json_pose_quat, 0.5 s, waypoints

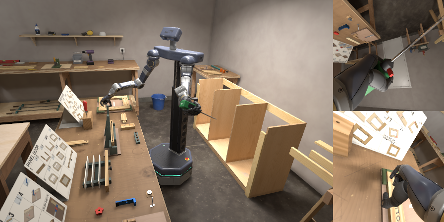R 507 -432 80, 2 0 -100, 54 -84 1, 31, tips 16 15 109, 16 78 110, 6 43 74, -10 40 66, -22 39 60. L 572 700 456, 24 90 36, -50 -20 84, 0, tips 17 -36 120, 22 -51 123, 5 -43 120, -12 -45 119, -28 -57 109. Base. Camera 1454 1281 924, -66 -62 -42, -69 72 3
{"right": {"position": [0.507, -0.432, 0.080], "rotation": [0.002, 0.960, 0.281, 0.009], "gripper": 0.031, "thumb": [0.016, 0.015, 0.109], "index": [0.016, 0.078, 0.110], "middle": [0.006, 0.043, 0.074], "ring": [-0.010, 0.040, 0.066], "little": [-0.022, 0.039, 0.060]}, "left": {"position": [0.572, 0.700, 0.456], "rotation": [0.289, -0.051, 0.562, 0.774], "gripper": 0.000, "thumb": [0.017, -0.036, 0.120], "index": [0.022, -0.051, 0.123], "middle": [0.005, -0.043, 0.120], "ring": [-0.012, -0.045, 0.119], "little": [-0.028, -0.057, 0.109]}, "base": [0.000, 0.000, 0.000]}

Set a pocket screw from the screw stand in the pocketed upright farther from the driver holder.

{"right": {"position": [0.513, -0.381, 0.079], "rotation": [0.003, 0.888, 0.461, 0.011], "gripper": 0.009, "thumb": [0.018, 0.030, 0.106], "index": [0.018, 0.064, 0.108], "little": [-0.021, 0.039, 0.060]}, "left": {"position": [0.572, 0.700, 0.457], "rotation": [0.289, -0.052, 0.563, 0.772], "thumb": [0.015, -0.059, 0.111], "index": [0.019, -0.034, 0.114], "middle": [0.005, -0.043, 0.119], "ring": [-0.012, -0.045, 0.120], "little": [-0.026, -0.054, 0.108]}}
